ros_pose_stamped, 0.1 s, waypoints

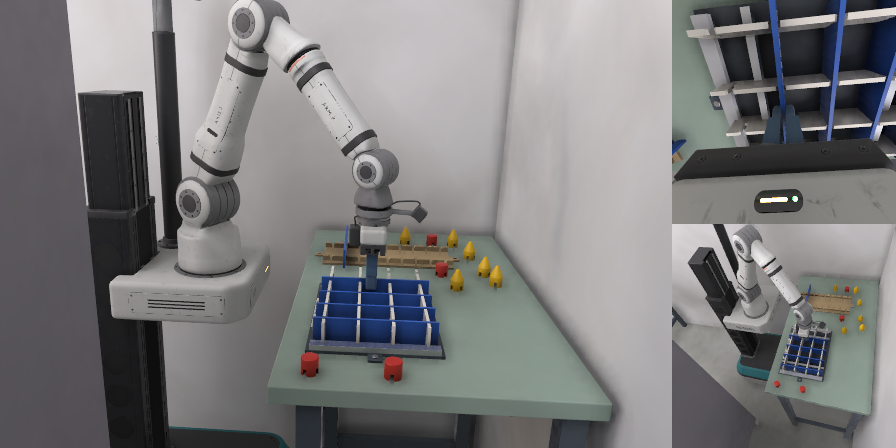R 435 -192 49, 0 0 -100, 1 -100 0, 4. Camera 423 -1237 458, -6 96 -27, 100 6 2
pose: {position: {x: 0.4351, y: -0.1919, z: 0.0489}, orientation: {x: -1.000, y: -0.004, z: -0.001, w: 0.002}}
gripper: {position: 0.0040}

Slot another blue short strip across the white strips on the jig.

pose: {position: {x: 0.4351, y: -0.1919, z: 0.0421}, orientation: {x: -1.000, y: -0.002, z: 0.001, w: 0.001}}
gripper: {position: 0.0000}
